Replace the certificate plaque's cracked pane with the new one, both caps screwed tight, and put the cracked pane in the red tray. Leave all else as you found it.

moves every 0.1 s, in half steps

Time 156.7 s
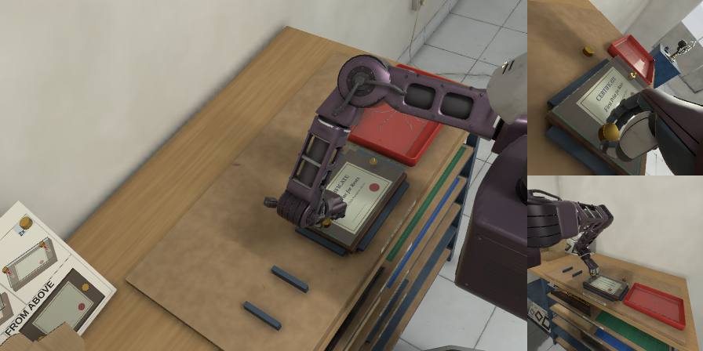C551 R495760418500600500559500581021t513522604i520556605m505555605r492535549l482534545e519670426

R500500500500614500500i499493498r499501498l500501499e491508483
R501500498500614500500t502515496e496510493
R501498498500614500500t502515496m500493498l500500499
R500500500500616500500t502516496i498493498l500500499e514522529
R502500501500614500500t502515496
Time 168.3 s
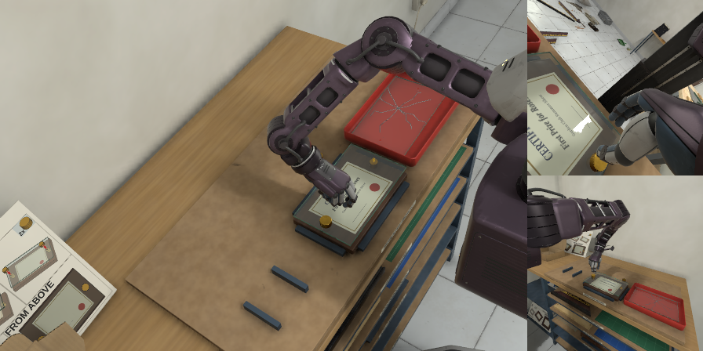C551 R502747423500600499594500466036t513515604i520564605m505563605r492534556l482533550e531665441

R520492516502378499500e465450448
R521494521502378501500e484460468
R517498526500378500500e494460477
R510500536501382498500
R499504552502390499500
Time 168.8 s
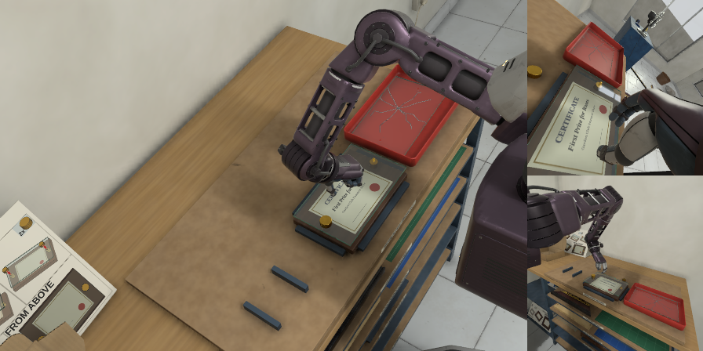C551 R505746431500600500576500565036t513515604i520564605m505563605r492534556l482533550e527653433

R489510567502396501500e527492529
R481516580500402500500e544512555
R475518586500406500500e553518561
R474518588501406502500e561518562
R473518586501406502500e577528571
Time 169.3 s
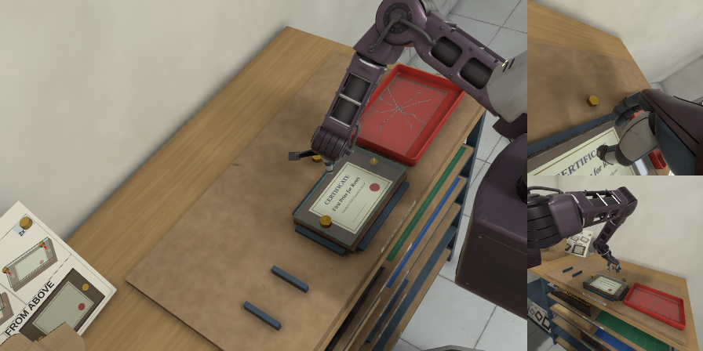C551 R500750452500600500500500600036t513515604i520564605m505563605r492534556l482533550e538654445

R473518584499408502500e596548578
R475518584501412502500e602554572
R479516577501422502500e591554554
R481512563501436502500e572552538
R486508546501454502500e553540524
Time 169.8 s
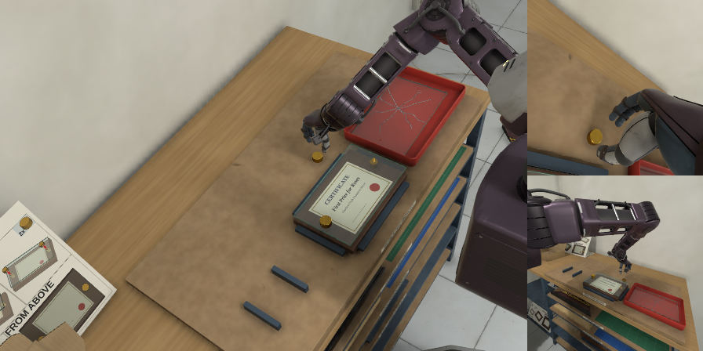C551 R494754470501600500441501581036t513515604i520564605m505563605r492534556l482533550e559666460

R492504529501474502500e531526513
R496502513e515516506
hold
R501502498500498500500
hold
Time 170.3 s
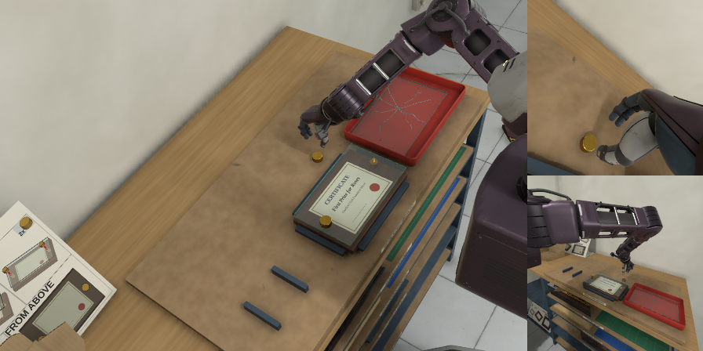C551 R493755474500600500431500573036t513515604i520564605m505563605r492534556l482533550e563670462

hold
R501518496e501522502
R501536496e503540503
R501544498
R501544498e510550501
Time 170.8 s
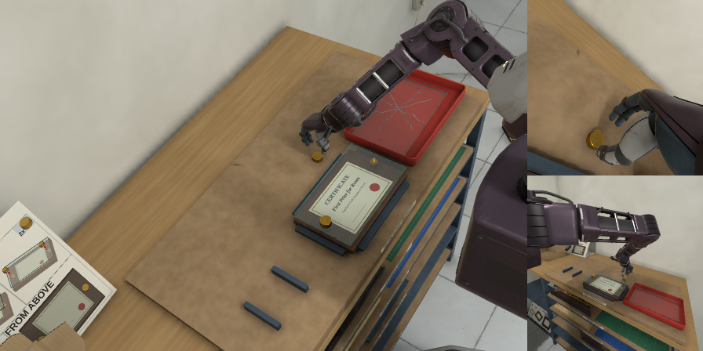C551 R493762474500600500431500573036t513515604i520564605m505563605r492534556l482533550e563676462

R501536498e510554501
R503534497e511546499
R501530498e503532497
R501526498
R499516496
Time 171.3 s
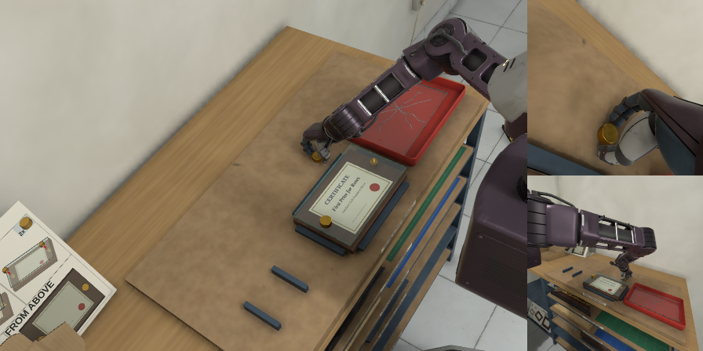C551 R493770474500600500431500573036t513515604i520564605m505563605r492534556l482533550e564686461

hold
hold
hold
Rt500505500i500496500m500495500
R501498498500502500500
Rt500505500i500496500m500495500
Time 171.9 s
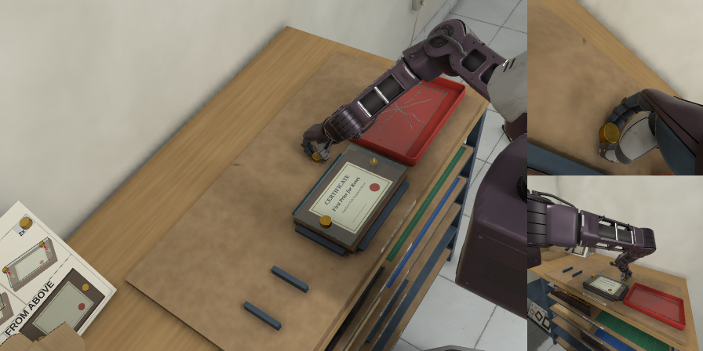C551 R493770474500600500432500573030t513518604i520561605m505560605r492534556l482533550e563686461

Rt500504500i500496500m500495500
Rt500504500i500496500
Rt499500500i500501500m500499500
Rt501512497i500496499m500495498r500500499
Rt502526491i499489497m499488495r500500498l500500498
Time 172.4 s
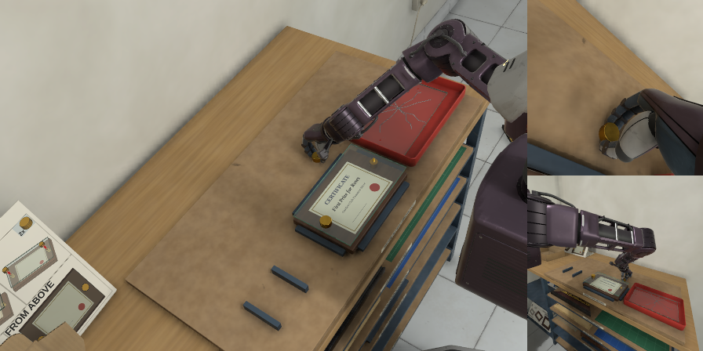C551 R493770474500600500432500573021t513523604i520557605m505556605r492534555l482533550e563686461

Rt503528489i499486496m499486494r500500497l501500498
Rt502522491i499488496m500487494
Rt501520493i498488497m500487495r500500498l501501498
Rt501517494i498490497m500489495r500500498
R501498498t501515495i498492498m500490496r500500498l500500498
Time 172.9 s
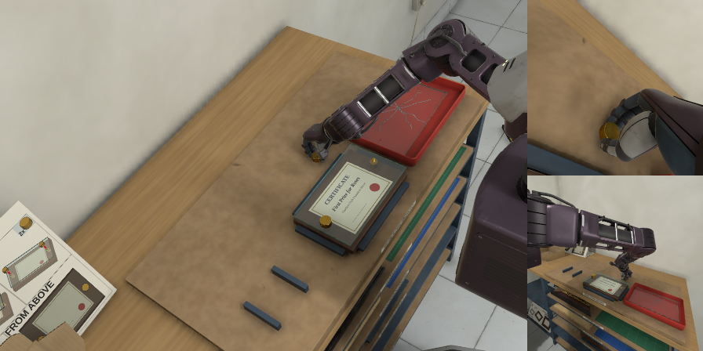C551 R493770474500600500432500573019t513524604i520556605m505555605r492534552l483534547e563686461

Rt500513497i499494499m500493498r500500498l500500498
R501488498t500510497i499495499m500495498r500500498
R501470498t500508498i499496499m500495499r500500498l500500498
R503448497t500506498i500497499m500496498r500501498
R504428495500498500500t500505499i500498500m500496499l500501499
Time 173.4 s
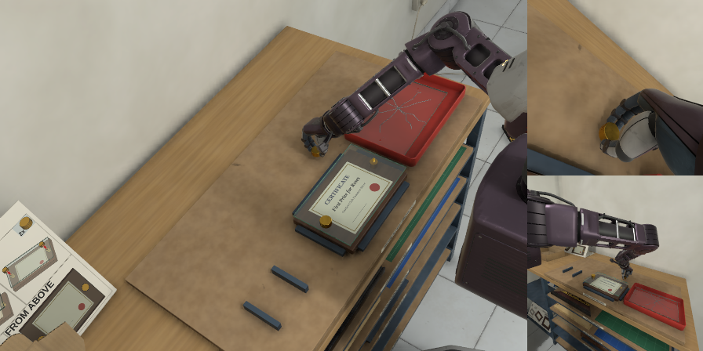C551 R493763474500600500432500573020t513523604i520556605m505555605r492534549l482534544e565683462

R517426491500490500500
R539440480500478500500t500509498i499497499m500495498r499501500
R562462472500466500500t501512497i499495498m500494498r499501499
R574484468500458500500l500500499e595494509
R579500465500456500500t501512497i499494499m500493498r500501499e599508504
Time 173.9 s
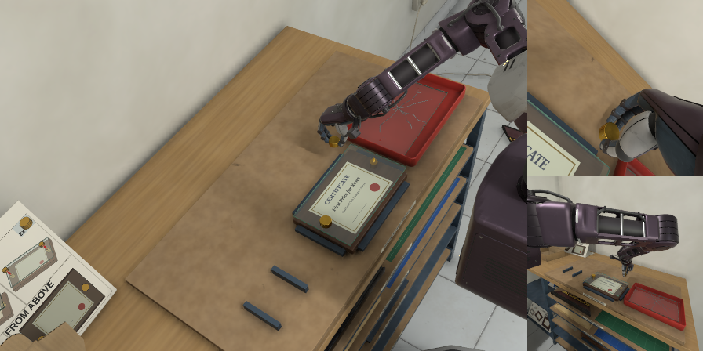C551 R506753469500600500416500554020t513523604i520556605m505555605r491535548l482535543e582675465

R580506463500454500500t501514496m500492497r500501499e603514497
R578504462500456500500i499493499e596514491
R572502467498460499500t501513497i499494499m500493498e585506487
R560504472498466499500t500510498i499495499m500494498e567504486
R544504479500474500500t500508499i500497499m500496499e550506487
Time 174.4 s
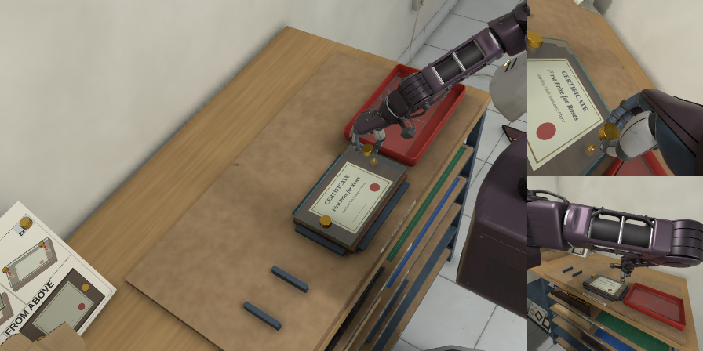C551 R523754462500600500403500524020t513523604i520556606m505555606r491536547l482535543e604678464

R525502486500484500500t500506499
R510500495t500505499i500498499m500497499r500500501l500500501
Rt500504499i499499500m500498499r500499502l500499502
Rt500503499r500499503l501499503
Rt500503499r500499503l501499503
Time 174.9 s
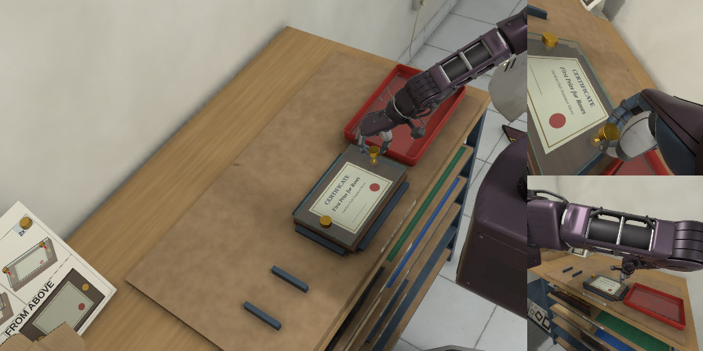C551 R526754460500600500401500517021t513522605i519556606m505555606r492535550l482534545e608678462

R499502498t500502499i500499499r500499503
R499512498r500499503l500500502
R498524499t500504499
R498524499t500508499i500498500m500496499
R498518499t501514497i499495499m500493498r500501499l500500499
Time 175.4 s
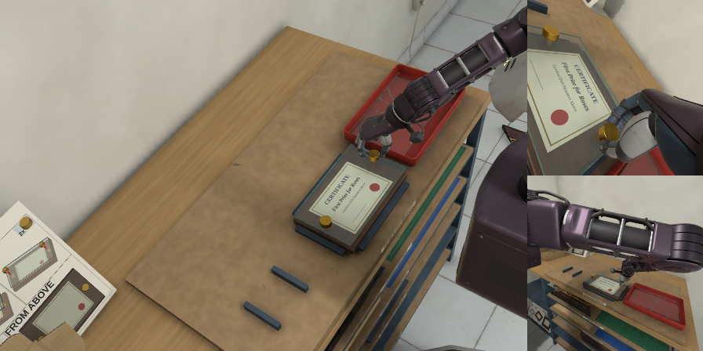C551 R526758461500600500401500517021t513522604i520556605m505555606r492534553l482534547e606679463

R499514498t502521494i499491498m500490496r500500498l500500498
R501512498t501519494
R501510498t501514496i499494498m500493497r500500498l501501498
Rt501510497i499496499m500495498r500500498
R501508498t501507498i499497499r500500498l500501498
